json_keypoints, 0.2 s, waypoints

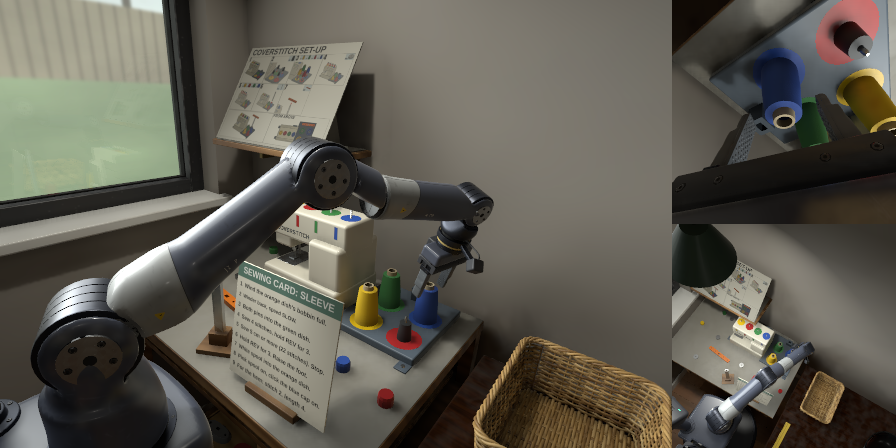R 670 -186 109, 9 29 -95, -97 26 -1, 72. Base. Camera -62 -491 520, 73 59 -33, 64 -77 4
{"arm": {"points": [659.2, -220.7, 223.3, 714.4, -197.6, 109.7, 625.9, -174.1, 108.4]}, "base": [0.0, 0.0, 0.000]}

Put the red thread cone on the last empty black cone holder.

{"arm": {"points": [648.5, -219.7, 255.3, 704.0, -194.3, 142.3, 614.9, -173.2, 140.4]}}
